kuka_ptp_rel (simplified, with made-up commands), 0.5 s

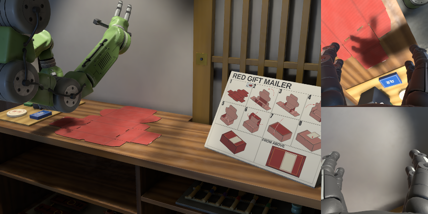R joints 0 -18 70 65 76 -44 -18, 680 -61 438, 83 55 14, 12 -41 90, 126, tips 18 -74 147, 18 74 147, -18 74 147, -18 -74 147. L joints 1 -4 62 52 56 -132 13, 553 173 122, 9 -12 -99, -79 59 -14, 126, tips 18 74 147, 18 -74 147, -18 -74 147, -18 74 147. Torso joints 760. Base. Camera -553 -930 572, 83 46 -31, 48 -88 -2

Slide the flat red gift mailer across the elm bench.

R: PTP_REL {A1 -1.39, A2 9.04, A3 -3.49, A4 -10.86, A5 -19.06, A6 -25.31, A7 -19.77}
L: PTP_REL {A1 -1.75, A2 16.67, A3 -16.24, A4 -3.06, A5 -5.83, A6 13.46, A7 -30.72}
SET_torso({t1 -1.2})
